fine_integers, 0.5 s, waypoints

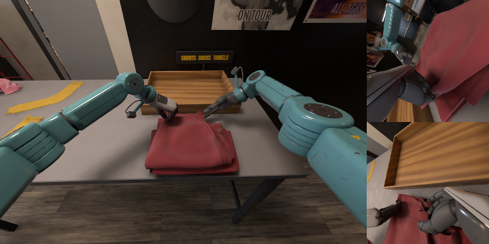R 650 -93 901, -48 83 -27, 63 11 -77, 45, tips 15 25 125, 21 102 125, 4 68 125. L 652 64 873, 34 1 -94, -4 100 0, 0, tips 15 -37 125, 22 -52 126, 3 -52 126. Base. Head 0 43. Camera 189 0 1277, 73 0 -68, 0 -100 0
65035,-9256,90085,-15397,-10191,-869,4513,1550,2521,12450,2103,10231,12538,414,6837,12515,65216,6356,87329,-560,27981,70,0,1513,-3731,12539,2204,-5193,12618,338,-5244,12592,0,0,0,2,7489

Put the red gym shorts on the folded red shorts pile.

65001,-10132,90739,-15299,-10694,-1027,4460,1527,2470,12449,2091,10243,12558,419,6806,12505,65110,6913,87552,-773,27968,-1189,0,1945,-7376,10749,1815,-2773,11430,481,-4064,11944,4,58,2,2,7489
